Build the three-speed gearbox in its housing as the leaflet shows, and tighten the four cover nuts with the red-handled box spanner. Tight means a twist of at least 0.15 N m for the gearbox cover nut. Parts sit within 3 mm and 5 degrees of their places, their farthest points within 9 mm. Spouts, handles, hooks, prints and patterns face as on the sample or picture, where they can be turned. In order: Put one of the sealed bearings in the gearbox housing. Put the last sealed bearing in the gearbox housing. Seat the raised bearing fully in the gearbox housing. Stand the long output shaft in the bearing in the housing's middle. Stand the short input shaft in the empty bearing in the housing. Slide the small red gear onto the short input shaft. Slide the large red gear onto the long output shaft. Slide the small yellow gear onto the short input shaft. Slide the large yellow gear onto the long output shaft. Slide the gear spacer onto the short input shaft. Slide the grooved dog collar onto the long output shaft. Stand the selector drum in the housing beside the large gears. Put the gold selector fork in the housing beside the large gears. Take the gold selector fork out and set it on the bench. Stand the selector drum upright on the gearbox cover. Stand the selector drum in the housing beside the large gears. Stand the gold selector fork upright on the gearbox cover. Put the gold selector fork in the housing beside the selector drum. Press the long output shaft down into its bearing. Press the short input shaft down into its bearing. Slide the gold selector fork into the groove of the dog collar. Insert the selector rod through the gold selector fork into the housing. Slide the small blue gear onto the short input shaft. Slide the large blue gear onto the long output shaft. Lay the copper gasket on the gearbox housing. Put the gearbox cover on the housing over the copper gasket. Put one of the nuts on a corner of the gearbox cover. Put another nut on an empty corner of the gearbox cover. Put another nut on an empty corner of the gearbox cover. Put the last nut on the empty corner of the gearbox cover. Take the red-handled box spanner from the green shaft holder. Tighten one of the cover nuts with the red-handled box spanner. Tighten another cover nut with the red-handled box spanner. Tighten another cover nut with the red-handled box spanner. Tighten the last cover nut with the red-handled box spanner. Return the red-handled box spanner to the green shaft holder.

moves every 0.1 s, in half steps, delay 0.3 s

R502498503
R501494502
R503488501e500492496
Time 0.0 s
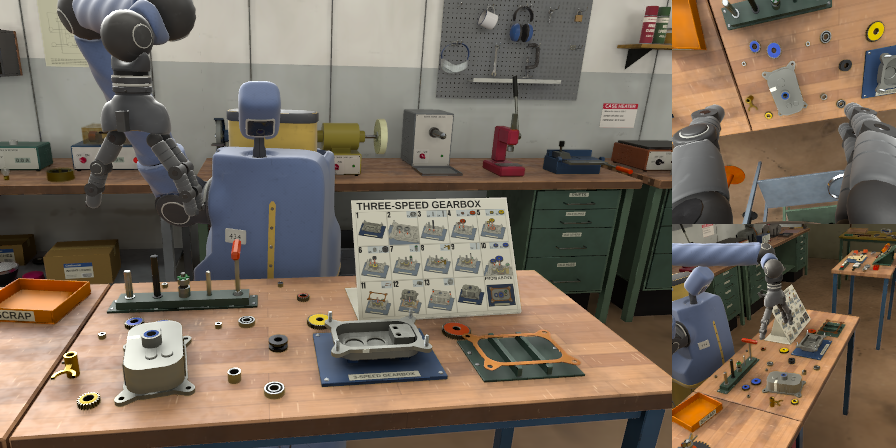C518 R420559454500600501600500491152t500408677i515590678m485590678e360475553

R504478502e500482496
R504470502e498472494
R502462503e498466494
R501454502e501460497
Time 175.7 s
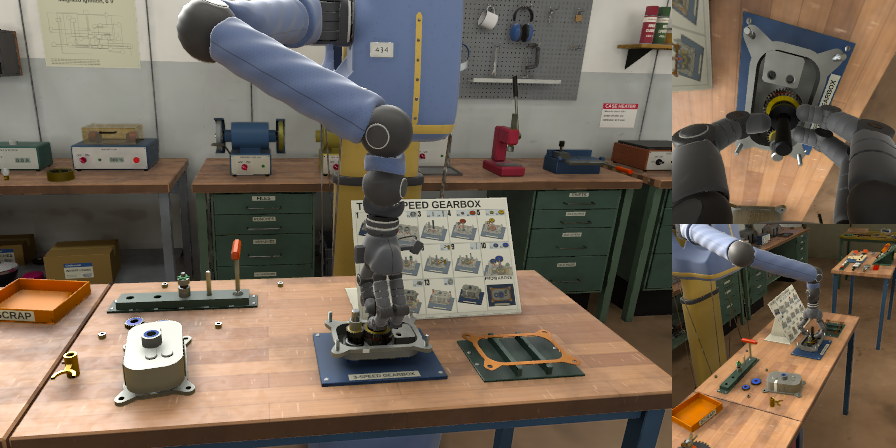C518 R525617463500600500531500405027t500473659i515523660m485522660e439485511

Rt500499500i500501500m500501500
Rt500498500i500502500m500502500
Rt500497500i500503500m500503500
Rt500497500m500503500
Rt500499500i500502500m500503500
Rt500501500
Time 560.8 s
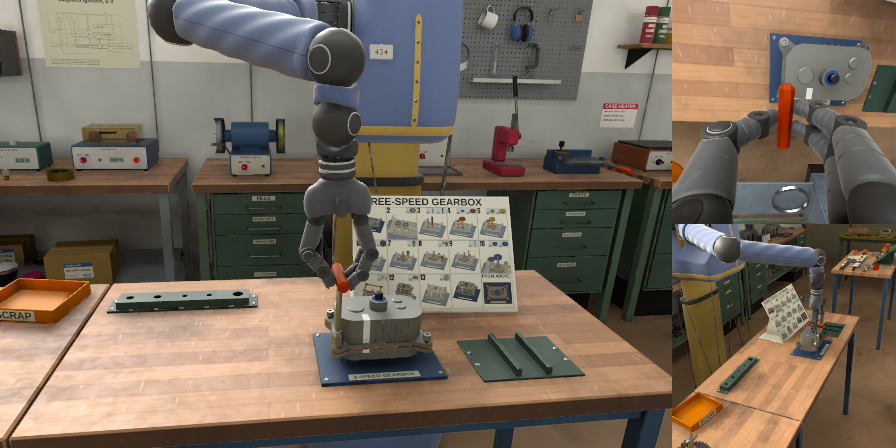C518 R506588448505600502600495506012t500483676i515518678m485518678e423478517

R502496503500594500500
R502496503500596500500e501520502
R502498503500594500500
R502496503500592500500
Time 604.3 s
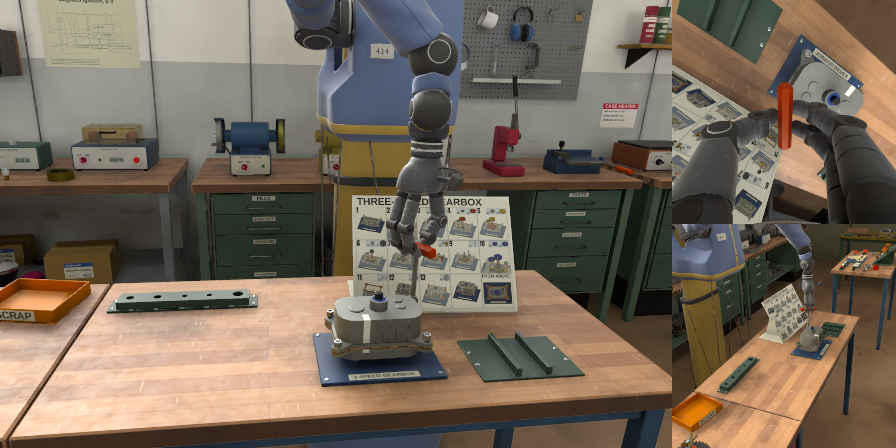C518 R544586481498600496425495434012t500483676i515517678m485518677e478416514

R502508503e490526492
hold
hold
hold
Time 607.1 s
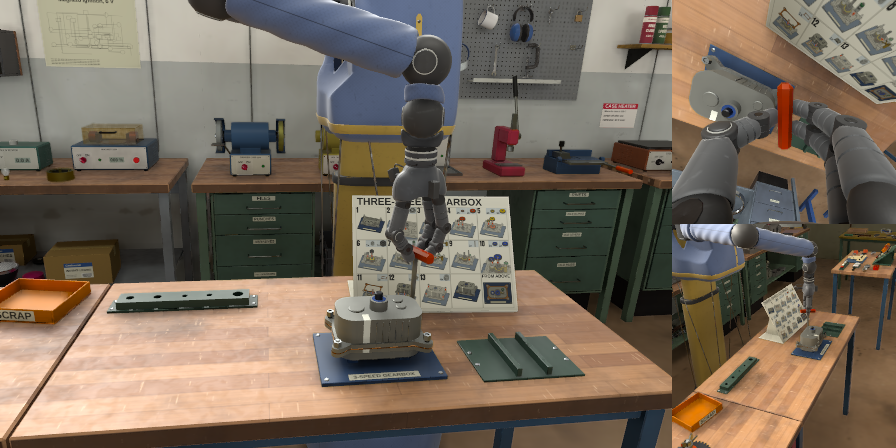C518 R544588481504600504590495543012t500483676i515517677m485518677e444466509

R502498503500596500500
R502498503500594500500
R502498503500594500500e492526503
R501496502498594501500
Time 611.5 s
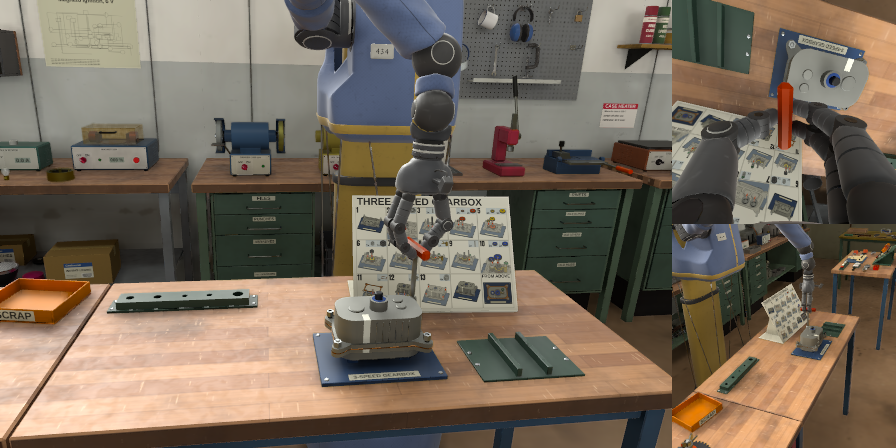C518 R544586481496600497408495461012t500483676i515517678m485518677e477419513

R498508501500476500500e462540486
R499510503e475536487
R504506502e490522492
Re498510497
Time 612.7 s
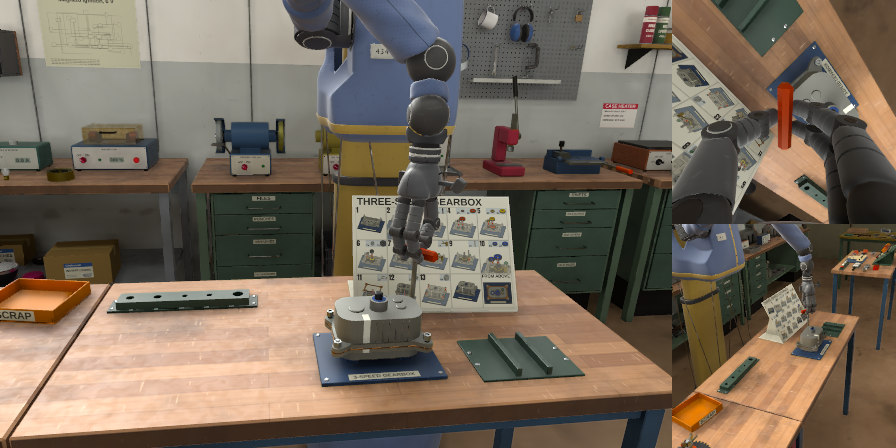C518 R544588481499600496438496422012t500483676i515517678m485518677e473422512

R501500502500594500500
R504498502498600501500
R505498504499600503500
R504498502500602500500
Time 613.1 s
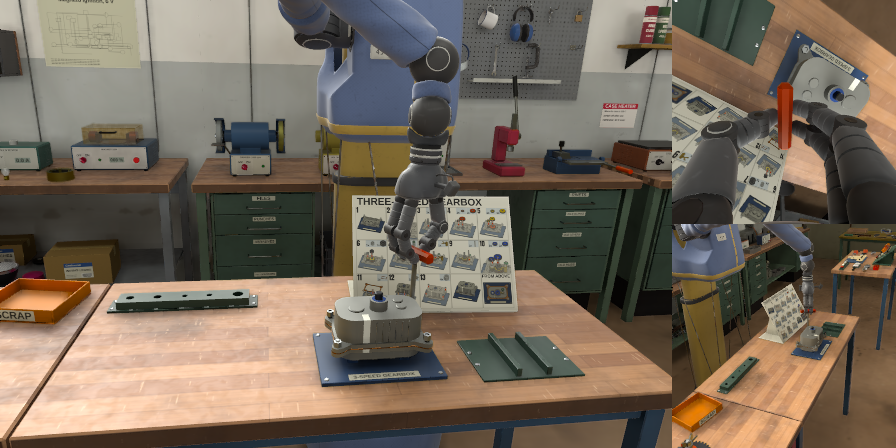C518 R543588481497600497411496456012t500483676i515517678m485518677e464434509

R501498502500604500500
R498498501500604500500e482544495
R501498502500602500500
R502498503500602500500e482540498
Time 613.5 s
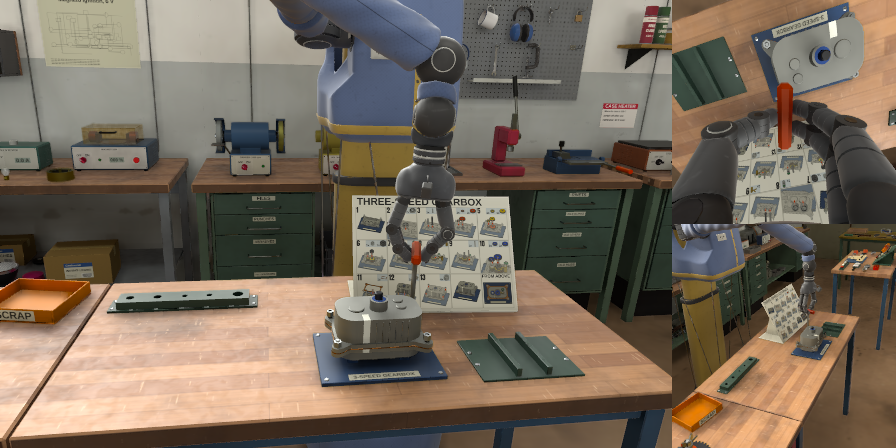C518 R544588481495600500404496529012t500483676i515517677m485518677e460443508

R502498503500598500500
R502498503500592500500e484520501
R501498502500590500500
R501498502500594500500e479532501
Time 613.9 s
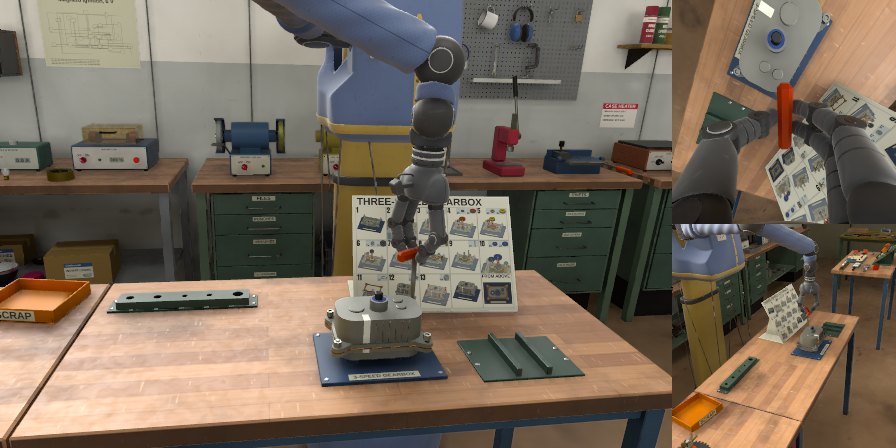C518 R544588481497600504451495587012t500483676i515517677m485518677e455451507

R501498502500600500500
R501498502500602500500e472536504
R502498503502600499500
R502498503500598500500
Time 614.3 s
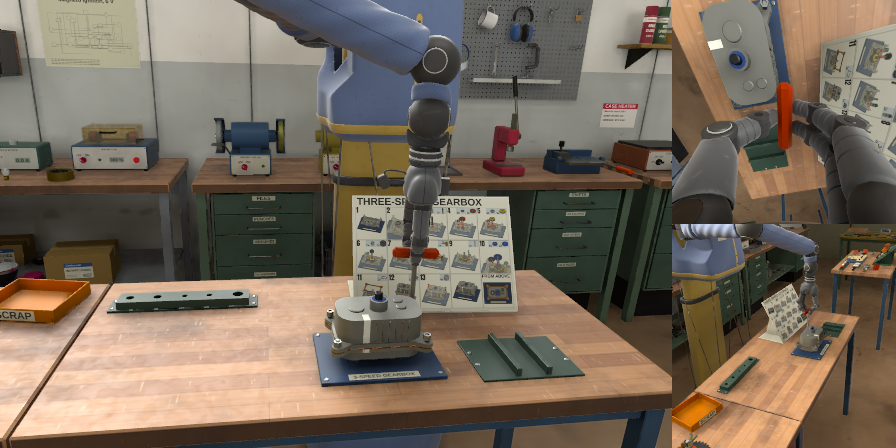C518 R544588481499600505518495598012t500483676i515517677m485518677e451456508

R502498503500600500500e477536505
R502498503500600500500
R502498503500596500500
R502500503500596500500e482532505
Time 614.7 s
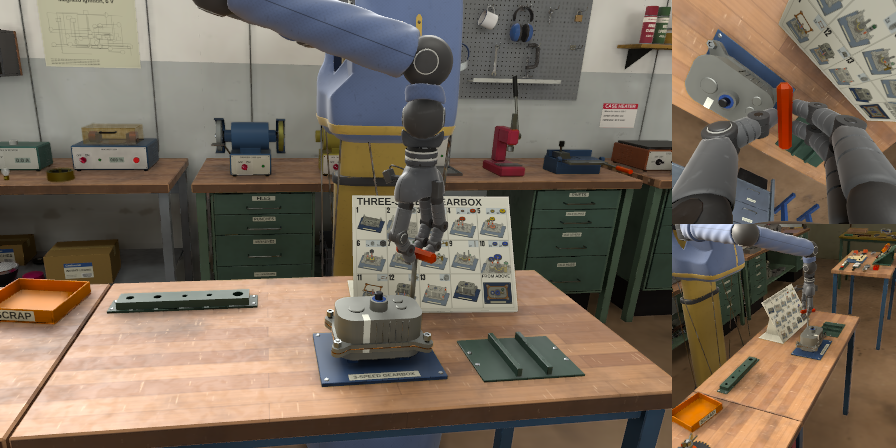C518 R544589481503600505580495559012t500483676i515516677m485519678e445464509

R501500502500582500500
R502498503500556500500
R504496502500480500500m500475489
hold
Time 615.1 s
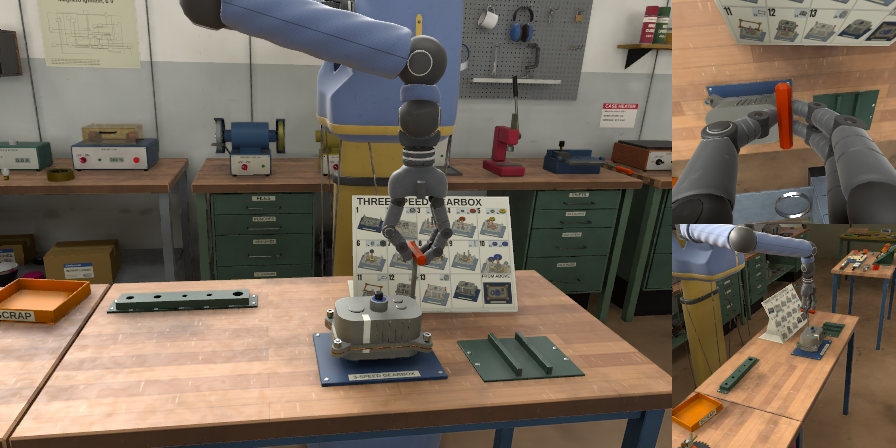C518 R544589480505600502600495493012t500483676i515516677m485519678e441470510

hold
hold
hold
R500496504497514499500e498482501
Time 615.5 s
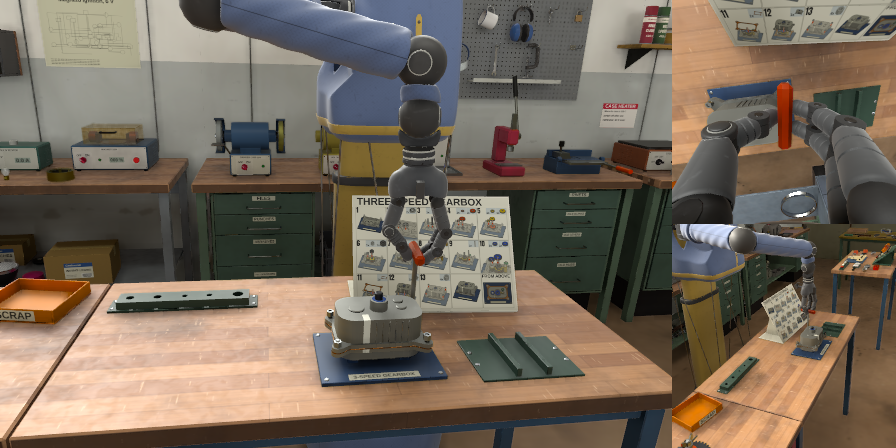C518 R544588480505600502600495497012t500483676i515517678m485518678e441471510

R499498506497528499500e498472501
R500496504500532500500
R501496502500532500500e498504501
R501496502500534500500
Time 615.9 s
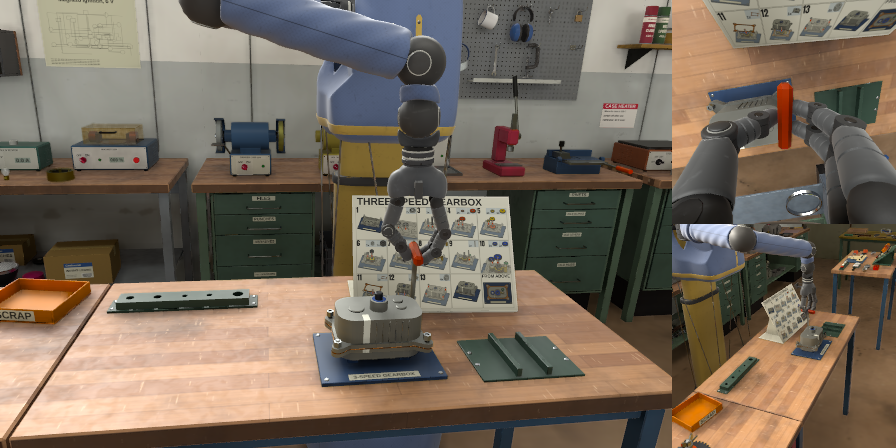C518 R543589481505600501599495489012t500483676i515517678m485518678e441469510

R501496502500532500500
R502496503500526500500
R502496503500520500500
R501496502500498500500
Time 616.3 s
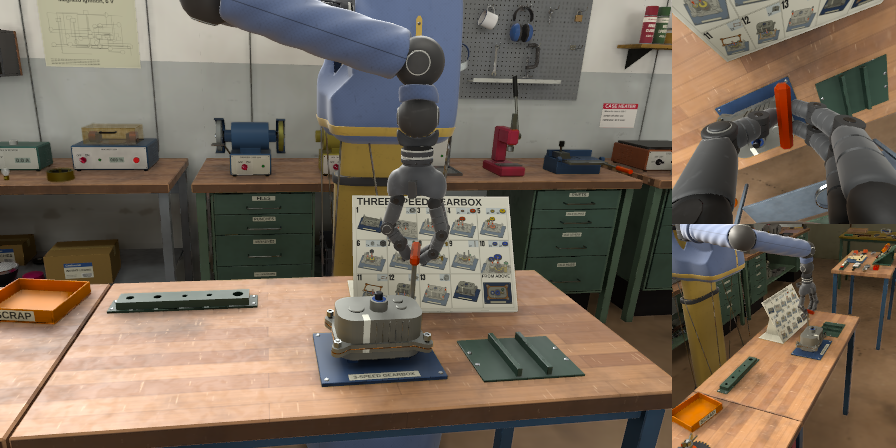C518 R543589481506600500594495466012t500483676i515516677m485519678e440468510

hold
hold
hold
hold
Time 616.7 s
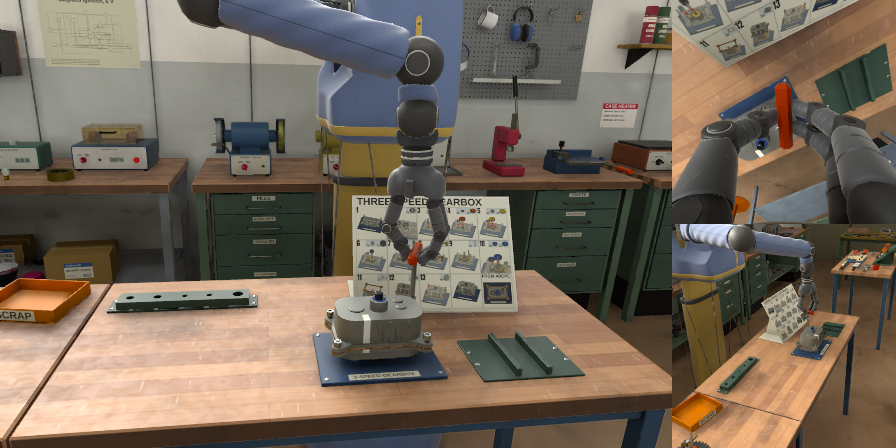C518 R543589481506600500592495462012t500483676i515516677m485519678e440469510

R502496503500488500500
R502494503500476500500
R504488502498482501500
R504478502
R502472503e503474501
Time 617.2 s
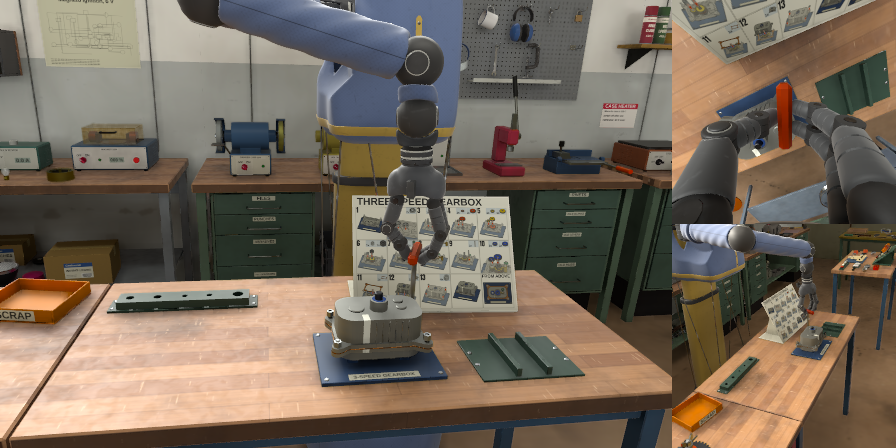C518 R543589481506600501595495468012t500483676i515516678m485518678e440469510

R502468503500498500500e506456501
R501456502500490500500e507442503
R497446502501476502500e499446506
R484450498501448502500e489452509
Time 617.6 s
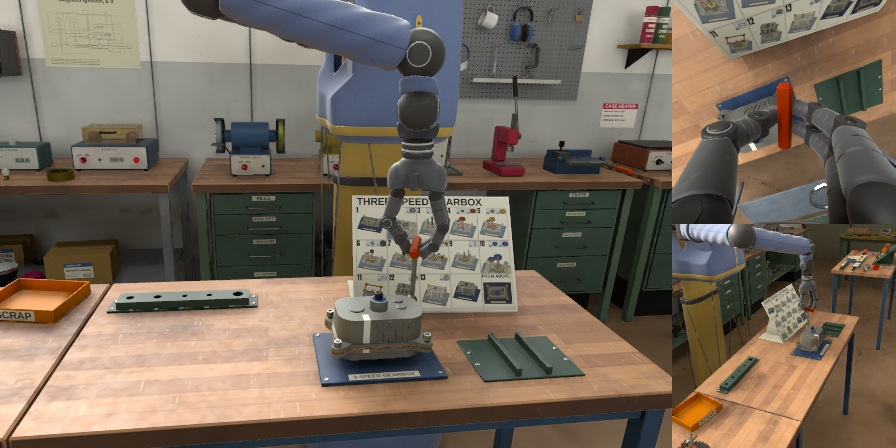C518 R543585481505600500596495473012t500483676i515517678m485518677e440465510

R472466497501424502500e488460510
R466476496501412502500e488464510
R466482498501408502500e489468509
R469486496500408500500e494468509
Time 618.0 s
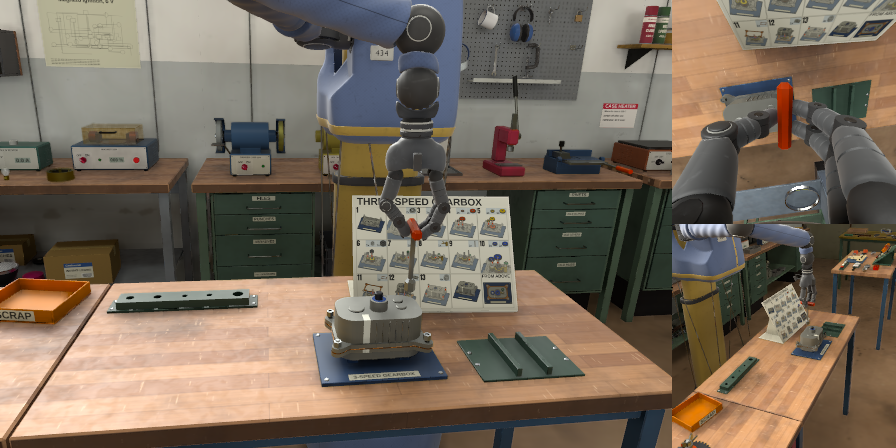C518 R541575480505600502600495501012t500483676i515517678m485518677e440453511

R470490498501410502500e500466507
R472490497501412502500e500480504
R475492497501414502500e493490504
R473494499498414501500
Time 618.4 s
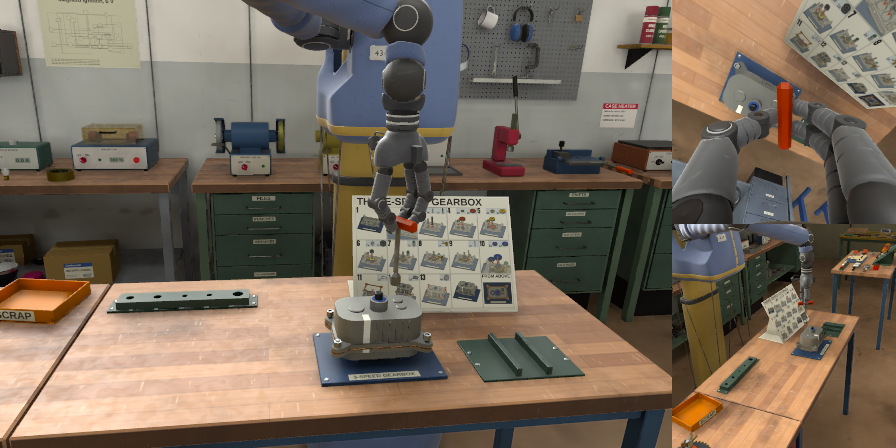C518 R533572479503600504577495564012t500483676i515517678m485518677e438445514

R471492500498410501500
R471492500501408502500e502472506
R473494499501408502500e503468508
R473496499500408500500e501470509
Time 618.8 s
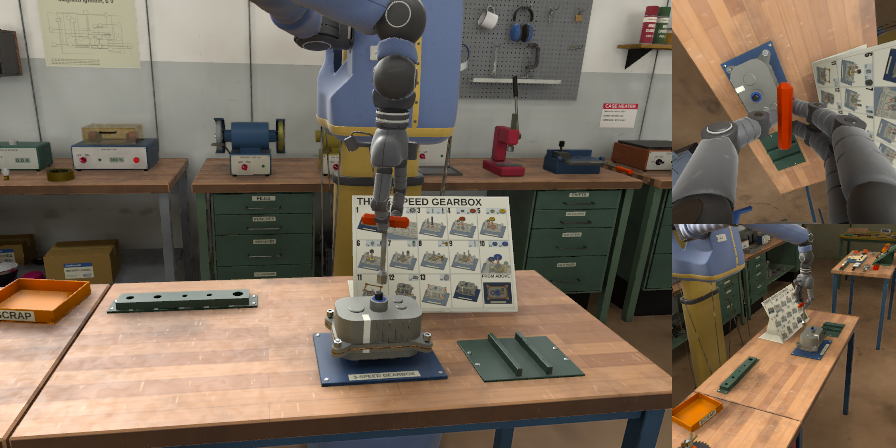C518 R526571478499600505521495598012t500483676i515517678m485518677e437440515

R471494500500408500500e495474510
R471494500500408500500e495474510
R470496498498408501500e495474510
R470498498498408501500e493474512
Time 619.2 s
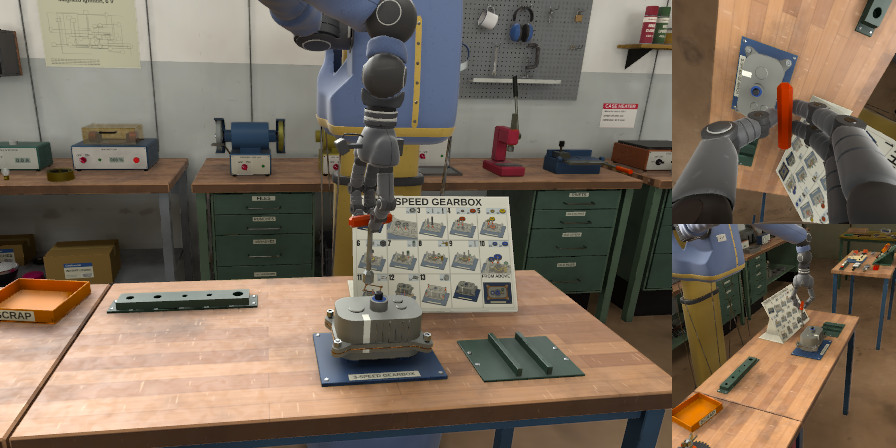C518 R520571477496600504454495589012t500483676i515517678m485518677e437433517

R468498499501410502500e490476514
R466500498501408502500e487480513
R465502497500408500500e484480515
R465510497500410500500
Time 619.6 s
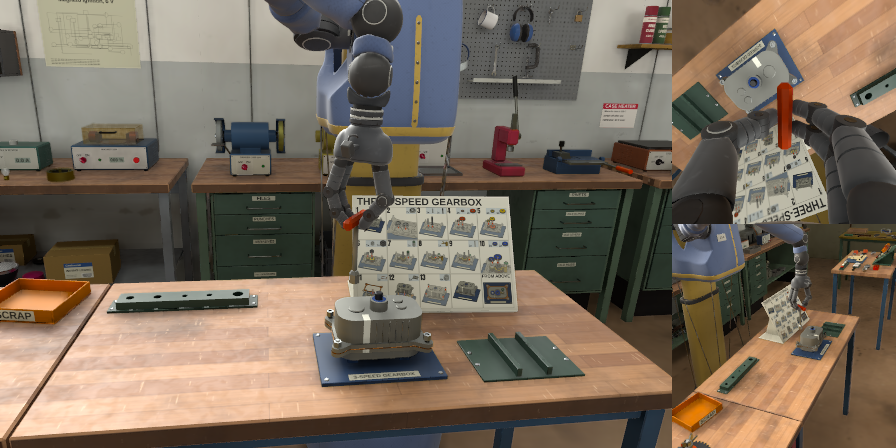C518 R513571476495600500408495540012t500483676i515517678m485518677e435426520

R466518498500412500500
R478532500500436500500e477530498
R491546501500462500500e468570487
R497542502501484502500e471574485
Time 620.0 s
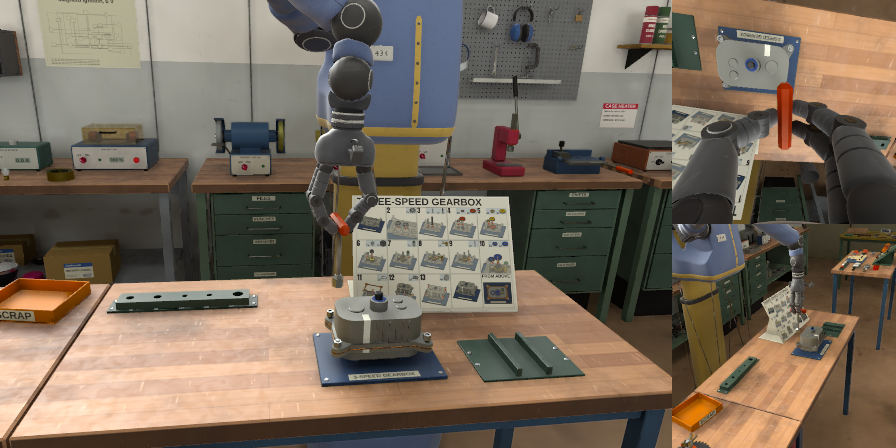C518 R504573475496600497404495473012t500483676i515517678m485518677e433422523

R499526503e482552490
R504508502498500501500e491524497
hold
hold
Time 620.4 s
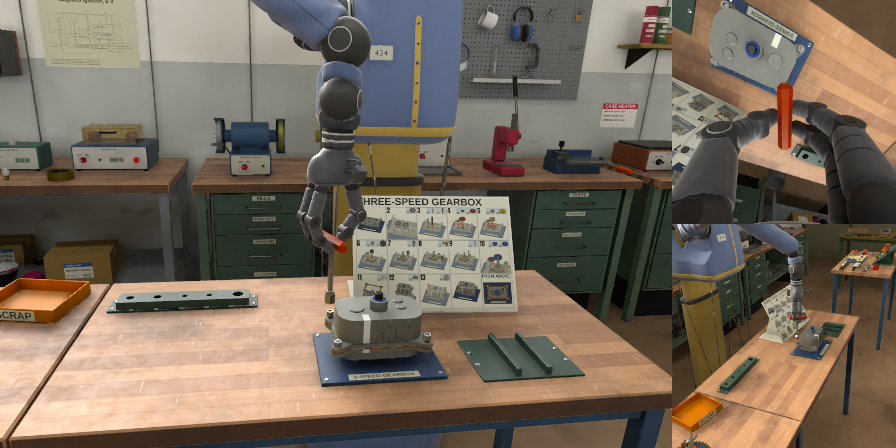C518 R502582475497600497414496450012t500483676i515517678m485518677e427431522

hold
hold
hold
hold
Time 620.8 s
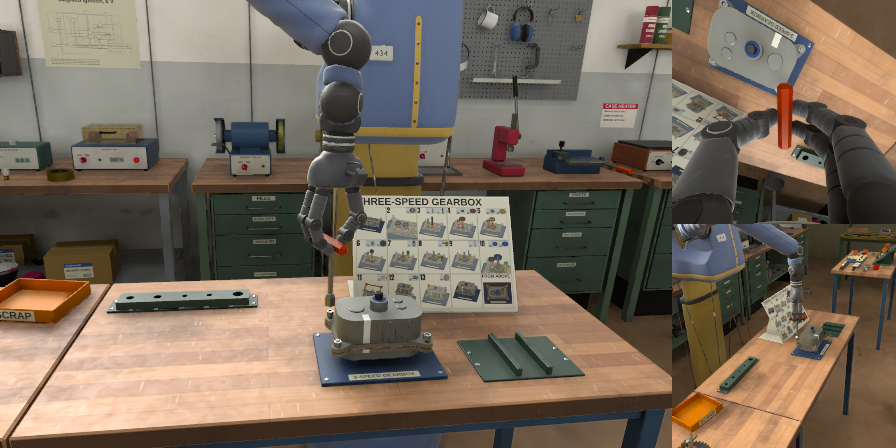C518 R502583475496600496414495450012t500483676i515517678m485518677e426434522

hold
hold
R502496503500498500500
R502498503500500500500
R503504501500504500500e493518497
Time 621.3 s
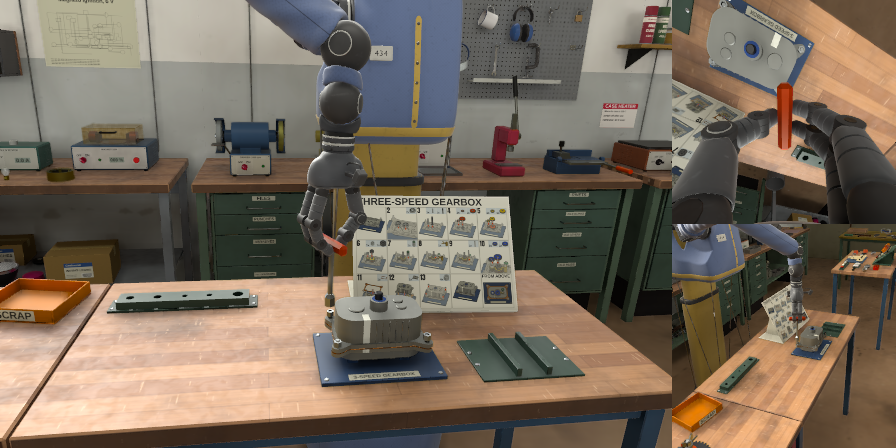C518 R502583475496600496414495450012t500483676i515517678m485518677e426434522

R503506501500508500500e492528495
R503508501500508500500e486530497
R502508503
R502508503
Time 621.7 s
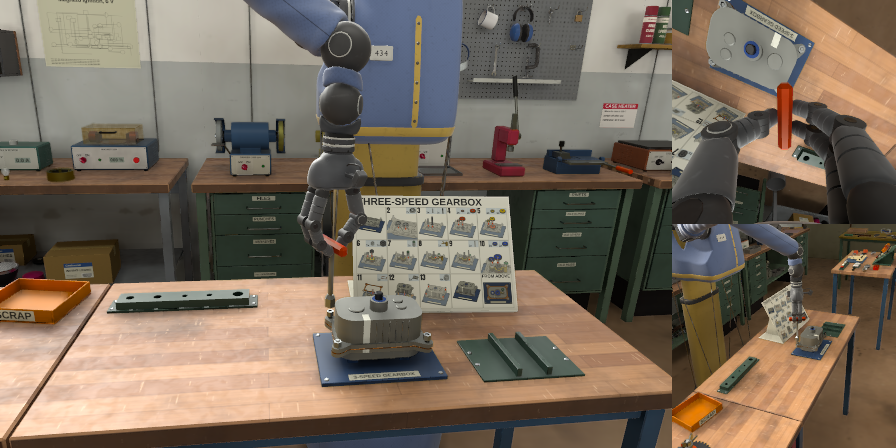C518 R502584475497600496413495451012t500483676i515517678m485518677e426435521

R504508502e493522497
R504508502e493524497
R502506503e490520499
Re493512500
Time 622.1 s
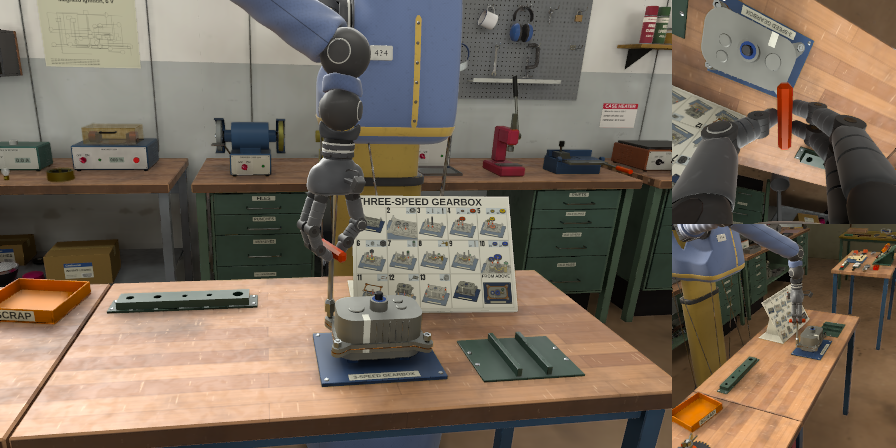C518 R502586474497600497412495453012t500483676i515517678m485518677e425439521

hold
hold
R502496503500526500500e479540501
R501496502500554500500
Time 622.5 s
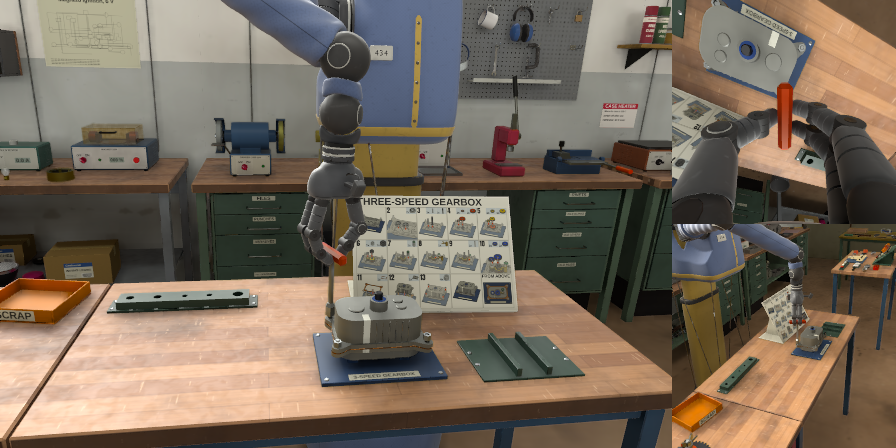C518 R502588475497600497412495453012t500483676i515517678m485518677e424443521

R498500501500578500500
R503498501500592500500
R504496502500594500500
R502496503500592500500e496528498
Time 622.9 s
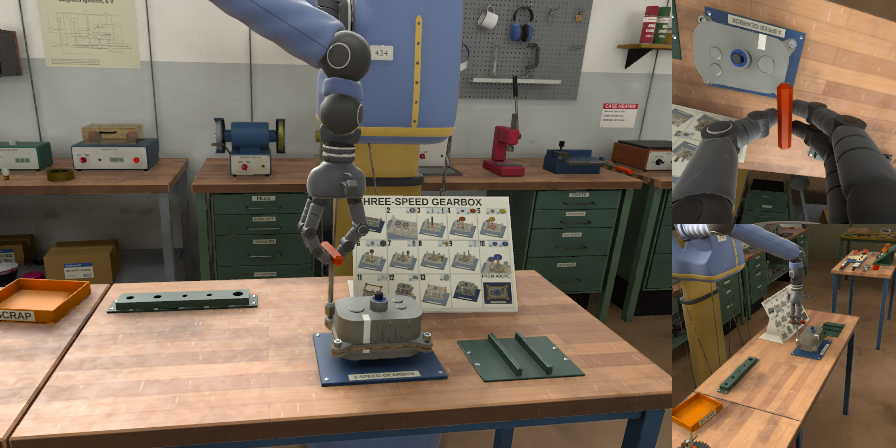C518 R502588474496600497402496479012t500483676i515517678m485518677e421448521

R502496503500590500500e505508497
R502496503500596500500
R501496502501600502500
R501498502502602499500e489530502
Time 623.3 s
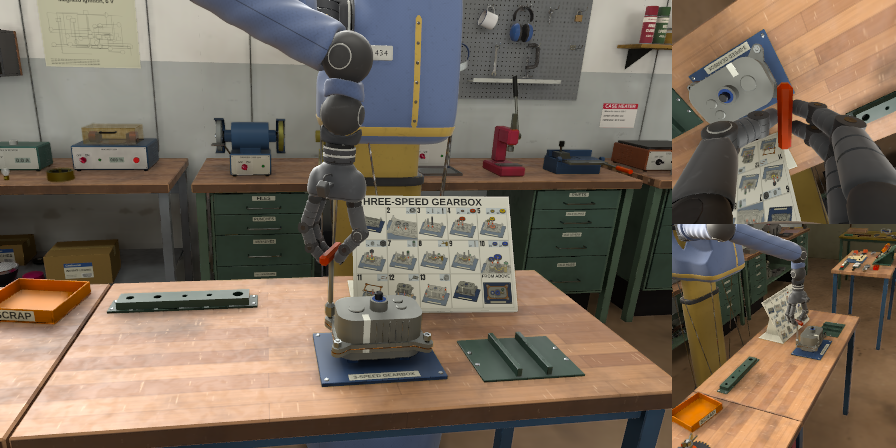C518 R502588474496600501411496546012t500483676i515517678m485518677e420454520

R501498502502602499500
R501498502500602500500
R502498503501598502500
R502496503500598500500e485528507
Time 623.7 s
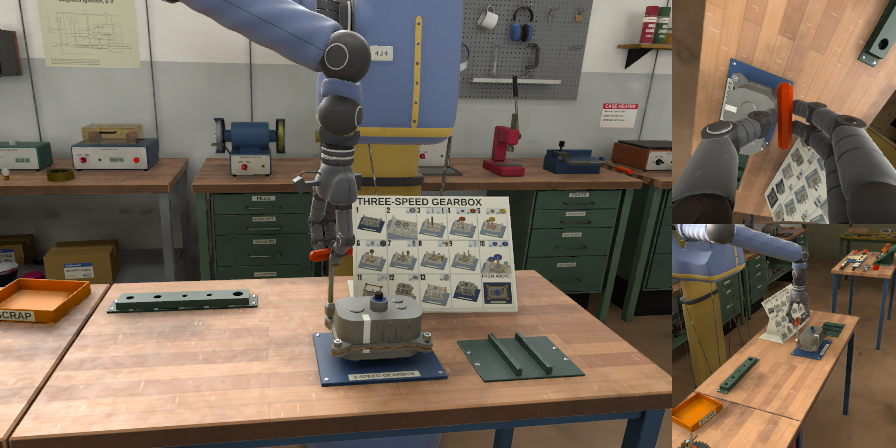C518 R502588474497600504466495594012t500483676i515517678m485518677e419457521

R502496503500600500500
R502496503500598500500
R502496503500596500500e482526509
R502498503502598499500
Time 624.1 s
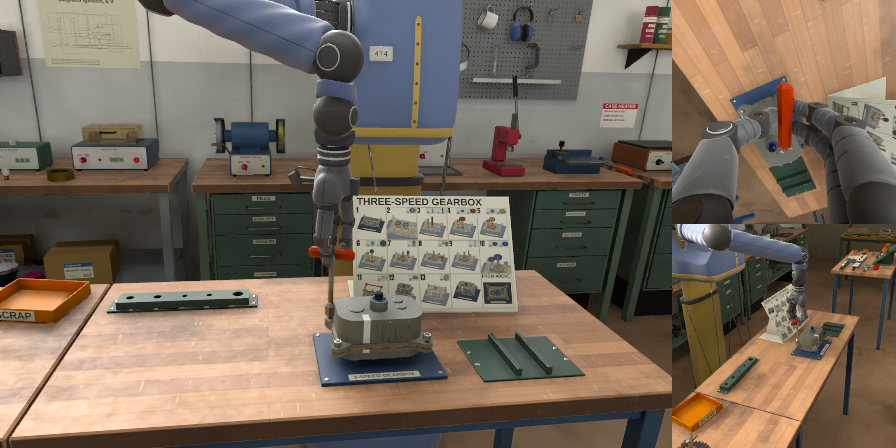C518 R502588474501600505539495592012t500483676i515517678m485518677e415463522

R501498502502598499500
R502498503500596500500e480526510
R502496503500596500500
R502496503500596500500
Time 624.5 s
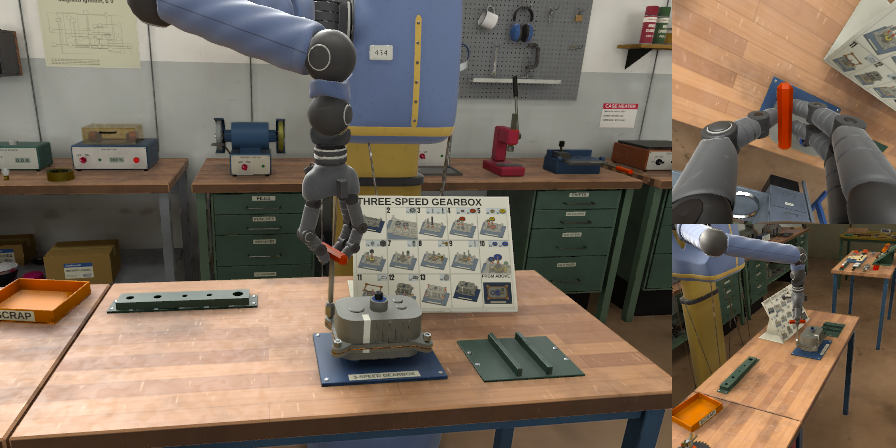C518 R502588475504600504591494542012t500483676i515517678m485518677e411468524

R502498503500594500500e488520508
R502496503500594500500
R502496503500594500500
R502498503500594500500e497516502
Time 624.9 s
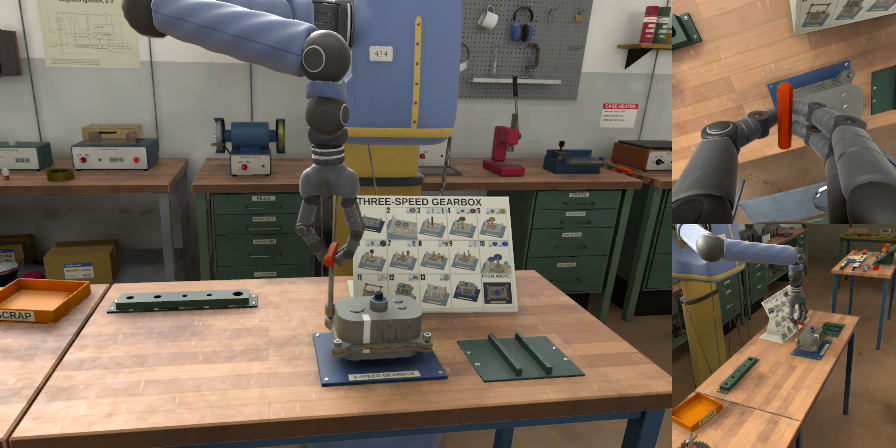C518 R502588475506600501596495472012t500483676i515517678m485518677e407474526

R501496502500594500500
R502496503500594500500
R502496503500590500500e505506497
R504496502498570501500e511478491
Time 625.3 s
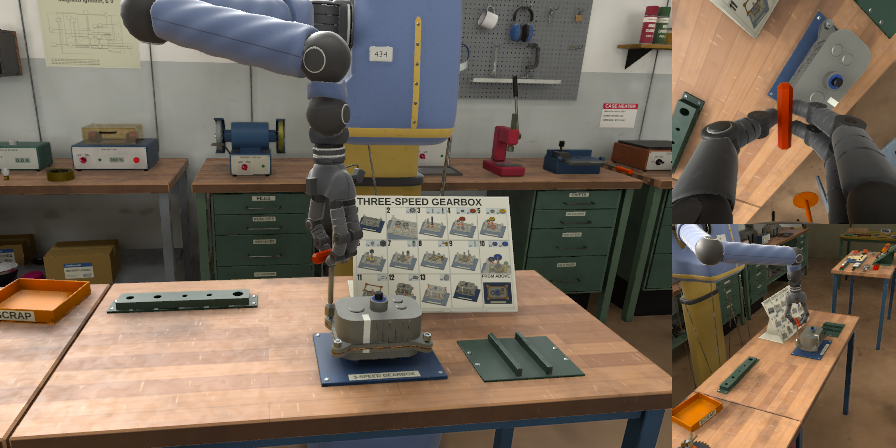C518 R502588475505600498555495417012t500483676i515517678m485518677e406477527

R504496502498546501500e511464491
R503496505500522500500
hold
hold
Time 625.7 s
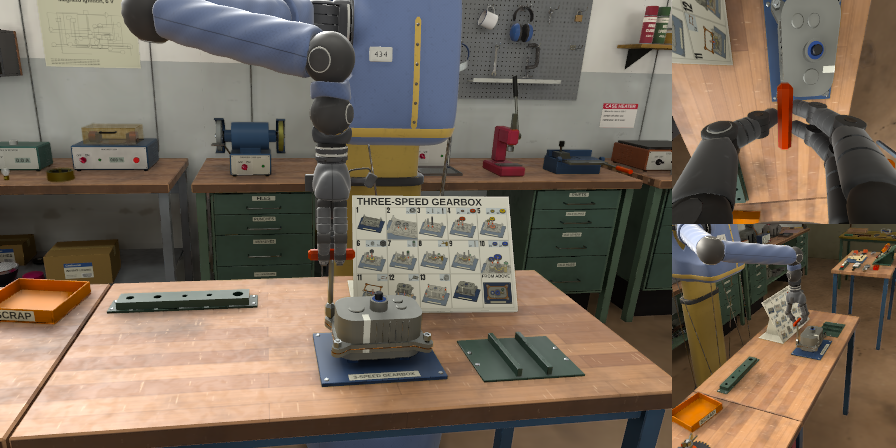C518 R502588474502600495500495400012t500483676i515517678m485518677e407476527

R501496502500500500500
R503494501500498500500e502490499
R503486501501490502500
R504480502499480503500e507456496
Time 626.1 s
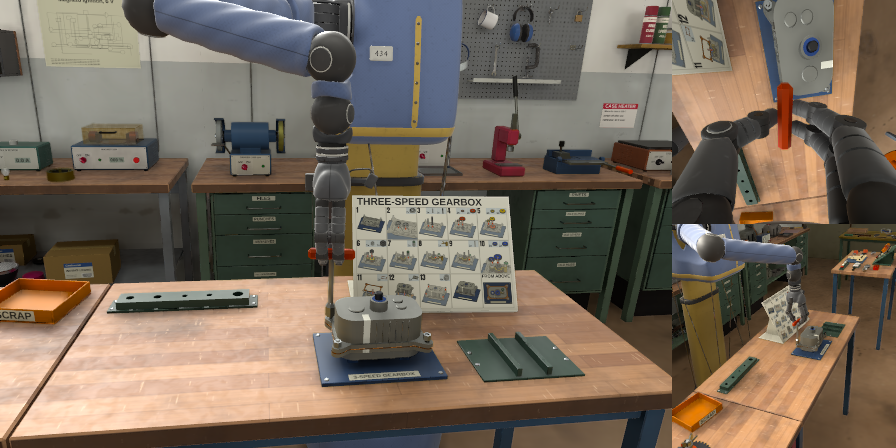C518 R502588475502600495494496400012t500483676i515517678m485518677e407474526

R502486503498466501500e506464498
R501490502500450500500e495480503
R499496503500428500500e493490504
R500494500500412500500
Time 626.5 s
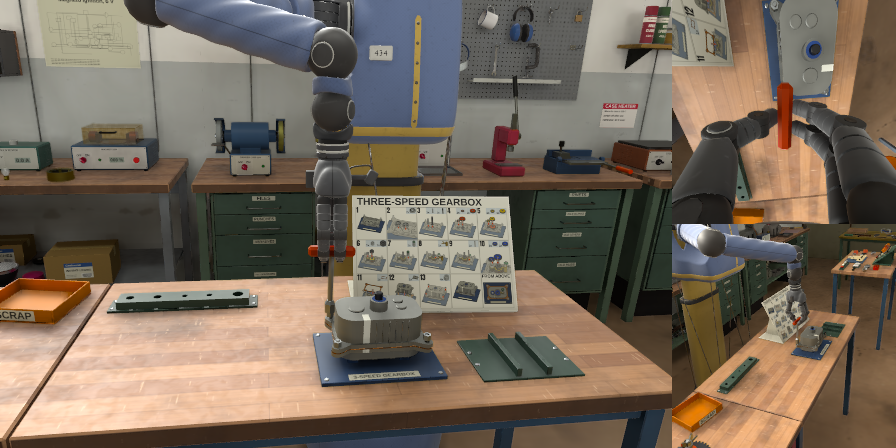C518 R502586474502600495505495400012t500483676i515517678m485518677e409468525

R502498503500406500500e504486500
R504496502500404500500
R504494502500406500500
R501496502500406500500e513480494
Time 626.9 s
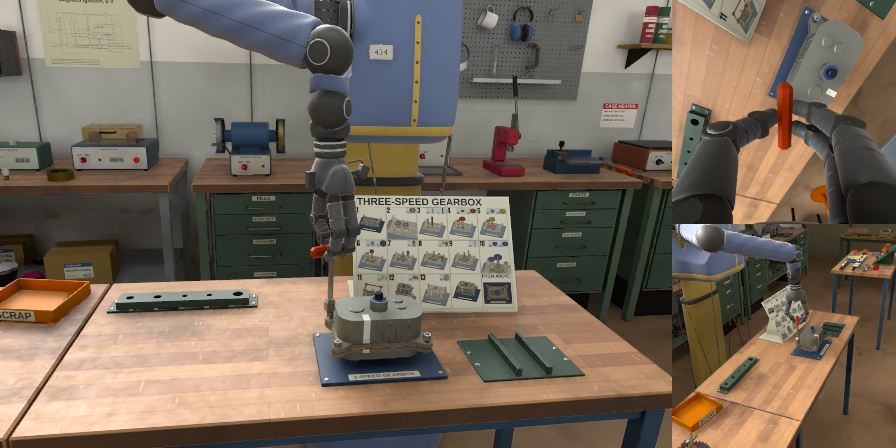C518 R502585474504600497557495418012t500483676i515517678m485518677e408464526

R501498502500404500500
R503496501500408500500
R502496503500412500500e516484492
R501496502500412500500e518490491
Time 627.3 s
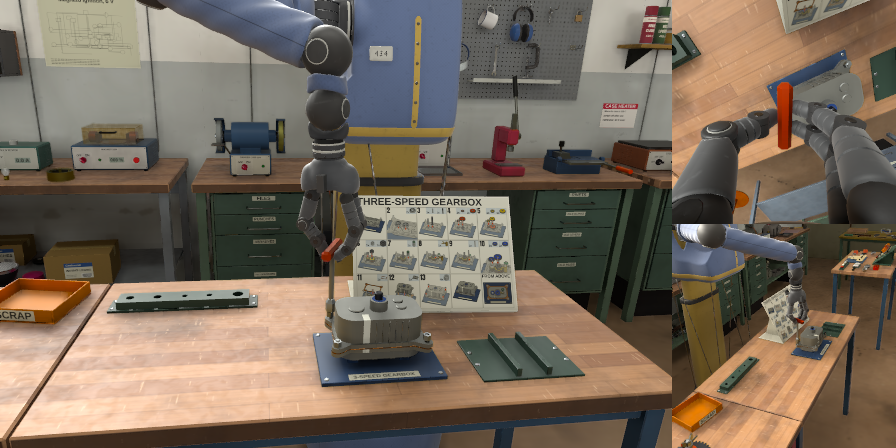C518 R502585474506600501597495476012t500483676i515517678m485518677e410460525

R503494501500406500500
R502498503498402501500
R504496502498402501500
R505496504500402500500e530476488
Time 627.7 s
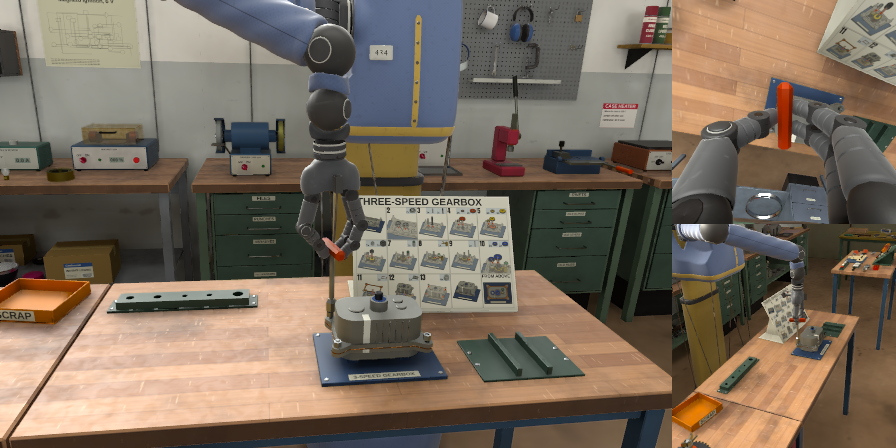C518 R502586474504600504591494542012t500483676i515517678m485518677e413455524

R504494502500400500500
R504494502500400500500
R502496503500402500500e530472490
R501498502498400501500
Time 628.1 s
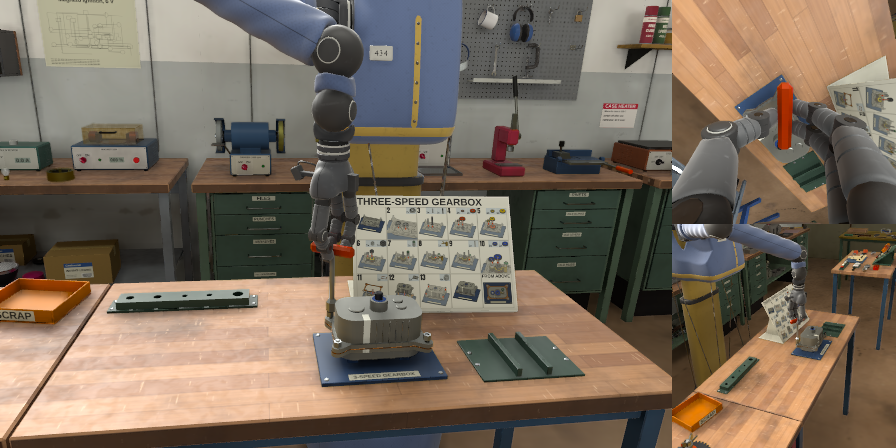C518 R502586474501600506538494592012t500483676i515517678m485518677e418451522

R504496502498398501500
R502496503500398500500e526470495
R502496503500396500500
R502494503500396500500
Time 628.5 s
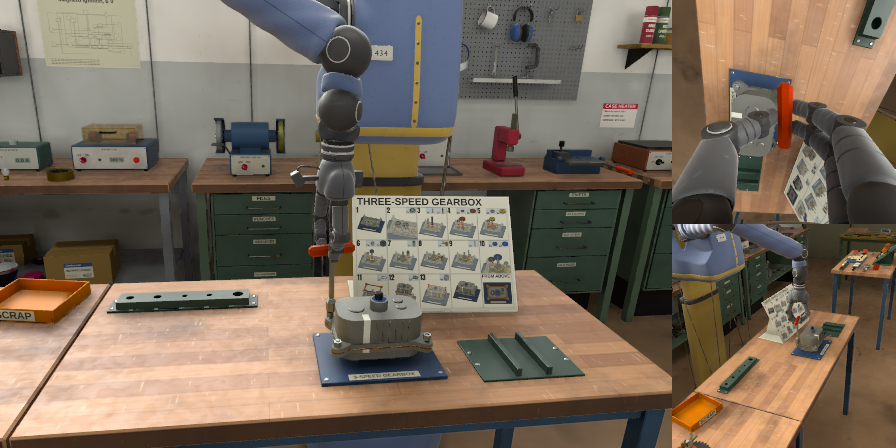C518 R502586474497600504465495594012t500483676i515517678m485518677e424444520

R502496503500396500500e519472500
R502496503500398500500
R502496503500398500500
R502494503500400500500e516474502
